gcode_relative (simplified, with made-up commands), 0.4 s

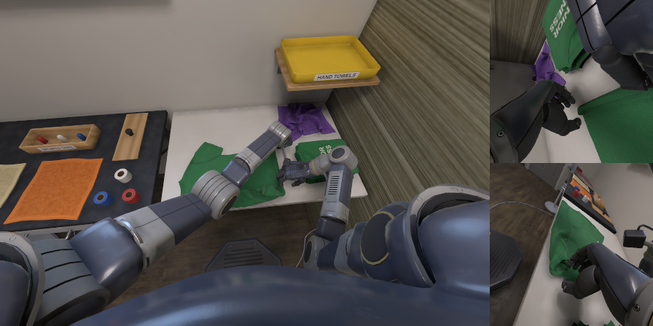R 367 -217 860, 0 10 -99, 23 97 10, 33, tips 15 24 124, 21 72 125, 4 72 125, -13 71 122, -28 72 109. L 558 -200 858, 35 33 -88, -29 93 23, 32, tips 15 -24 124, 21 -70 125, 4 -70 125, -13 -70 121, -27 -72 109. Base. Head -6 60. Camera 100 -9 1536, 49 -5 -87, -11 -99 0

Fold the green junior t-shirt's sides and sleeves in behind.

T1 G91 G1 X-0.5 Y-5.4 Z18.5 A-1.9 B0.2 C-7.4 S31.4
T1 M100 (index) 0.2 -1.0 -0.2
T1 M100 (middle) 0.0 -1.5 0.0
T2 G91 G1 X-3.9 Y4.3 Z15.5 A-9.2 B3.1 C4.1 S31.9
